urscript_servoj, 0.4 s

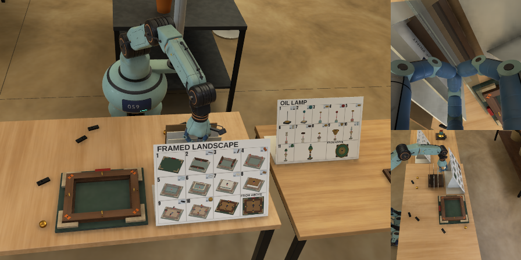R joints -19 39 60 -3 73 79, 584 198 158, 0 0 -100, 50 -87 0, 0, tips 0 -8 131, 9 5 133, -5 1 131. Torso joints 266. Base. Camera 1634 -71 1221, -72 18 -67, 17 98 8
servoj([-0.3258, 0.6893, 1.0452, -0.0439, 1.2680, 1.3854])
rq_move(254)
set_thumb([0.000, -0.008, 0.131])
set_index([0.009, 0.005, 0.133])
set_middle([-0.005, 0.001, 0.131])
set_torso([0.266])
set_base([0.000, 0.000, 0.0000])

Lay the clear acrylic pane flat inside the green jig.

servoj([-0.3257, 0.6702, 0.9799, -0.0430, 1.3522, 1.3825])
rq_move(228)
set_thumb([0.000, 0.009, 0.116])
set_index([-0.017, -0.010, 0.105])
set_middle([0.017, -0.010, 0.106])
